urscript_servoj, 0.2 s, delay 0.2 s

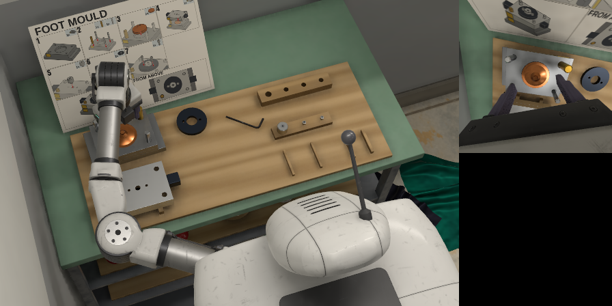R joints -66 95 82 83 89 96 -42, 781 245 113, 7 3 -100, 42 -91 0, 80. Torso joints 562. Base. Camera -196 278 1684, 46 -15 -88, -30 -95 1
servoj([-1.1536, 1.6564, 1.4266, 1.4507, 1.5483, 1.6682, -0.7337])
rq_move(69)
set_torso([0.562])
set_base([0.000, 0.000, 0.0000])

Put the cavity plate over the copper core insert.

servoj([-1.1505, 1.6684, 1.4184, 1.4428, 1.5379, 1.6793, -0.7302])
set_base([0.000, 0.000, 0.0001])
